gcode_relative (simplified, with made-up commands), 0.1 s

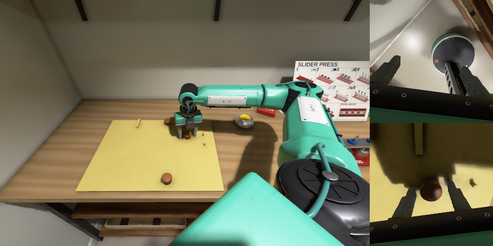R 507 -362 28, 1 0 -100, -43 -90 -1, 58. L 350 352 328, 0 0 -100, 0 -100 0, 110. Base. Head -37 42. Camera 120 -51 538, 59 -45 -67, -61 -80 0

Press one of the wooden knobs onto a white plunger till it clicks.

T1 G91 G1 X0.0 Y0.0 Z0.0 A0.0 B0.0 C0.0 S25.8
